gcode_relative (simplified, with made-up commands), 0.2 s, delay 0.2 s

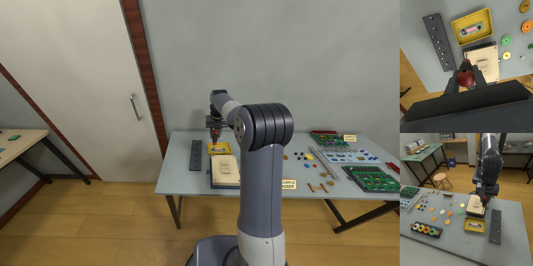R 581 78 1024, 2 0 -100, 5 -100 0, 32. Base. Camera 26 155 1505, 77 1 -64, 2 -100 0

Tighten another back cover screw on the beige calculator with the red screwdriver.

G91 G1 X-0.2 Y-0.3 Z-0.1 A0.4 B0.0 C-24.9 S23.4
